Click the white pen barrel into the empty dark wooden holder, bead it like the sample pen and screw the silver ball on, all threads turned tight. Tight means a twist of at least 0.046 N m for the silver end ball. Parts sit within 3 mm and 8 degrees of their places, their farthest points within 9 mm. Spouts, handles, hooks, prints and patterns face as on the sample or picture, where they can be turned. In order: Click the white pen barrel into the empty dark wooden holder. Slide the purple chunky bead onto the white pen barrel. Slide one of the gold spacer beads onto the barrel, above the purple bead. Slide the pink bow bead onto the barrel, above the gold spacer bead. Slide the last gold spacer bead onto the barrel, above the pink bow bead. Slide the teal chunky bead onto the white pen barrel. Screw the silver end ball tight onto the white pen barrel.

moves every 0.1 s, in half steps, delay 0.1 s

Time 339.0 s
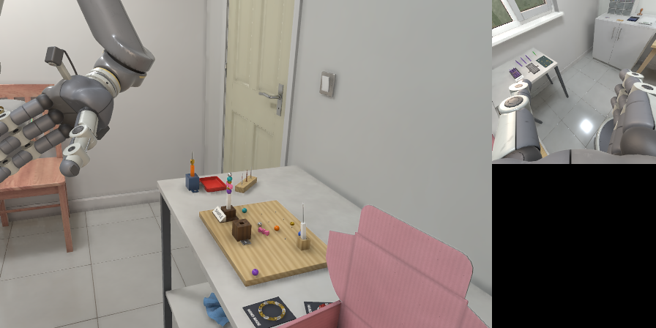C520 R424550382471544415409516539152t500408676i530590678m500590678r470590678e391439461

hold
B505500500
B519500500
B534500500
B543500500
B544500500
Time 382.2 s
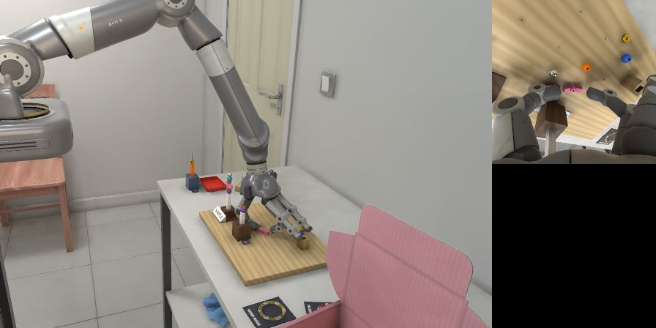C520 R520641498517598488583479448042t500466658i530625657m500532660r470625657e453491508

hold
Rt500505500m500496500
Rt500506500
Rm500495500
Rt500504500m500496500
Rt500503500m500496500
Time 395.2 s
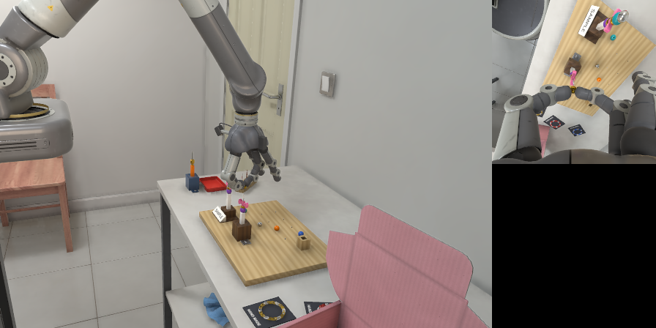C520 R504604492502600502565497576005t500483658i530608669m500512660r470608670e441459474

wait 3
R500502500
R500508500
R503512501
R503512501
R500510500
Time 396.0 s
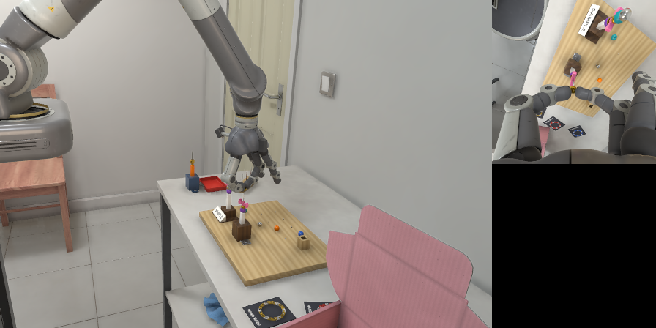C520 R504606492502600502565497576005t500483658i530608669m500512660r470608670e443460475

R500510500
R500510500
R500510500
R500512500
R500512500
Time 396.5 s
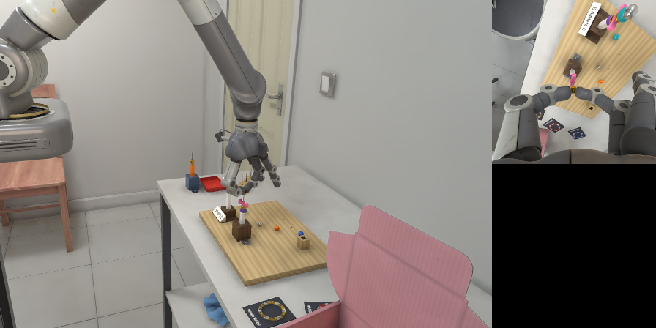C520 R504609492502600502565497576005t500483658i530608669m500512660r470608670e444462475

R500510500
R500510500
R500510500t500502499m500495497r500501499
R500512500
R498512501
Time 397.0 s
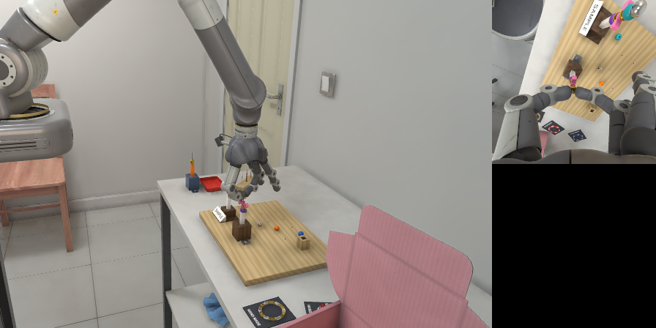C520 R504612492502600502565497576005t500483658i530608669m500512660r470608669e446464475

R498510501r500499500
R500508500
hold
hold
hold
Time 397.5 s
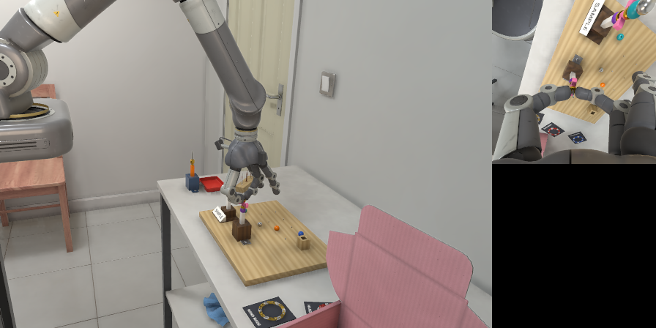C520 R504614492502600502565497576005t500483658i530608669m500511660r470607669e447465476

R500498500t500502499m500497498
Rt500501500m500499500
R500496500t500499500m500501500
Rt500497500m500503500
Rt500496500m500504500
Rt500491500i500507495m500510500r500507496
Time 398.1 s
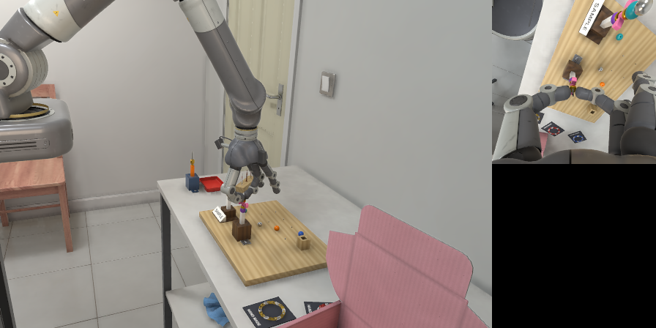C520 R504614492502600502565497576009t500481658i530608669m500514660r470607669e446465475

Rt500494500i500511492m500509500r500511492
Ri500513490r500512491
Ri500510492r500511492
R500496500i500507495
R500486500500496500500r500505496
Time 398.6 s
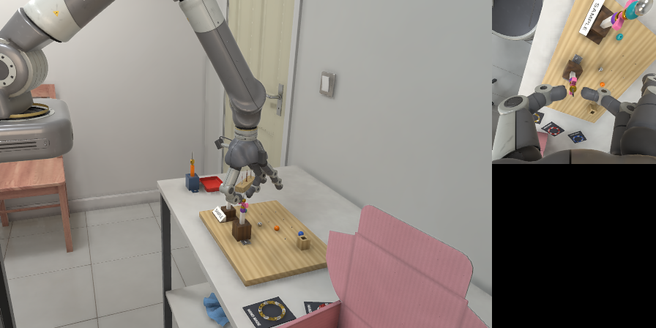C520 R504613492502600502565497576024t500475658i530622659m500522660r470623659e446464475

R499472503500492500500i500502498
R498458516501486502500
R501452537502480504500
R503462566502474504500
R504486585502470504500
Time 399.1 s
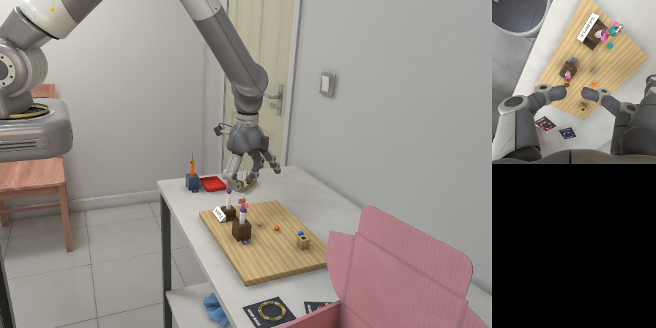C520 R504603500500600504552497585024t500475658i530624657m500522660r470624657e442460476

R505520587501468506500
R505550576501468506500
R503570568502468504500
R502578560502470504500
R501580554502470504500
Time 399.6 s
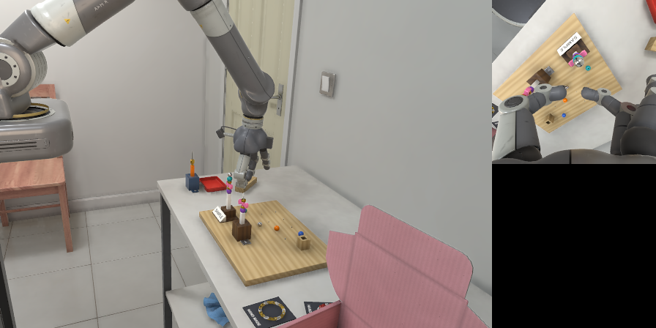C520 R505615520494600503527498596024t500475658i530624657m500522660r470625657e450470483

R502580549502470504500
R502574536501474502500
R500562526501478502500
R499544513501486502500
R500526504500492500500
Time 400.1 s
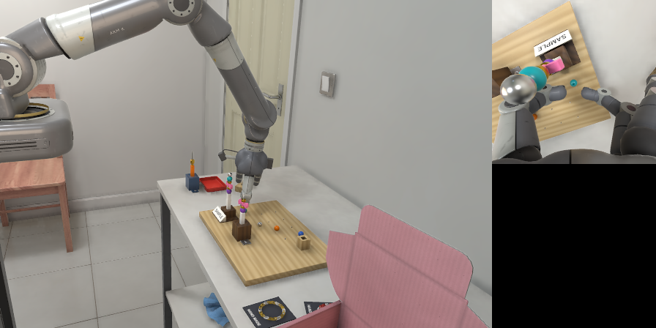C520 R505635530489599501502499600024t500475658i530624657m500522660r470625657e460491491

R502510499
R499502498
hold
hold
R500500500
hold
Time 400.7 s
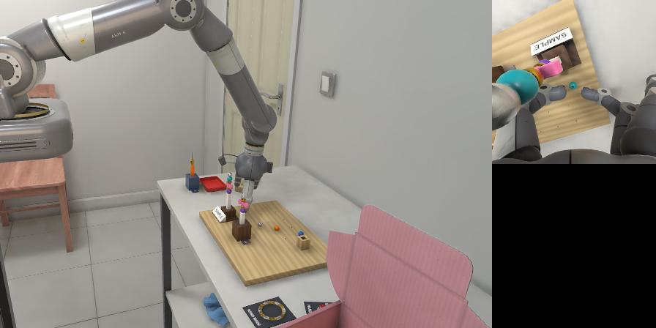C520 R505636530490599501501499600024t500475658i530624657m500522660r470625657e460492492

hold
R500512500
R500524500
R500528500
R502524499
R500514500
R500504500
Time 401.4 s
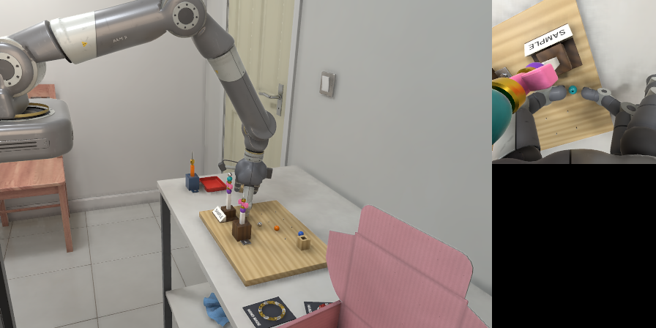C520 R505642530490599501501499600024t500475658i530624657m500522660r470625657e462497492

R500500500
hold
Rt500505500m500496500
Rm500495500
Rt500505500m500495500
Rt500504500m500495500
